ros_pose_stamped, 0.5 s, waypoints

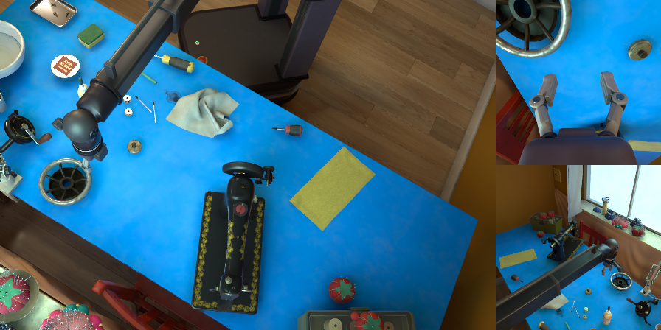R 671 701 118, -1 0 -100, -71 -70 1, 49. Camera 564 1207 1250, -23 -33 -92, -95 26 14
pose: {position: {x: 0.6710, y: 0.7010, z: 0.1180}, orientation: {x: 0.923, y: -0.385, z: -0.003, w: 0.002}}
gripper: {position: 0.0488}

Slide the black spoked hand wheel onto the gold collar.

pose: {position: {x: 0.7609, y: 0.7169, z: 0.1157}, orientation: {x: 0.888, y: -0.461, z: 0.000, w: 0.002}}
